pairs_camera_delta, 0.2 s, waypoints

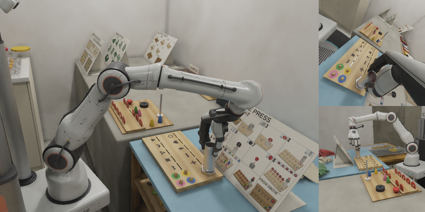R 200 162 989, -2 94 35, -37 -33 87, 37, tips 23 36 177, 34 94 179, 9 94 178, -14 61 79, -31 59 72. Base. Camera 1520, 6 -90 -44

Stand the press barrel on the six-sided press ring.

position x=+1 y=+2 z=-3 rotation rx=+2.3 ry=-0.3 rz=+0.9 grip=-15 thumb thumb_x=+3 thumb_y=+20 thumb_z=-5 index index_x=-2 index_y=-12 index_z=-3 middle middle_x=+1 middle_y=-8 middle_z=-2 ring ring_x=+0 ring_y=+0 ring_z=+0 little little_x=+1 little_y=-1 little_z=+1 | base forward=+0 left=+0 turn_left=+0.0
